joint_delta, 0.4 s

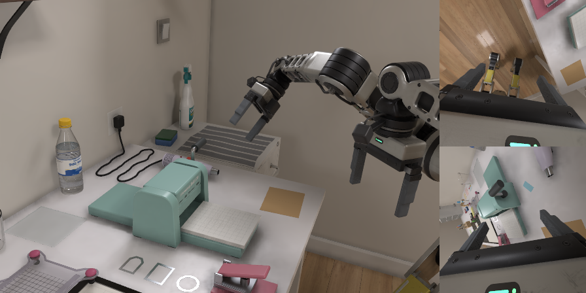R joints 127 -2 96 109 95 93 138, 393 -484 202, 66 13 -74, -64 -41 -65, 110. L joints 120 10 -83 92 -60 101 -94, 341 -23 248, 0 0 -100, 0 -100 0, 110. Torso joints 239. Camera 871 467 616, -36 -84 -41, -93 38 5

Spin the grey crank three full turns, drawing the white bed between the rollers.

R505464595606732387654500
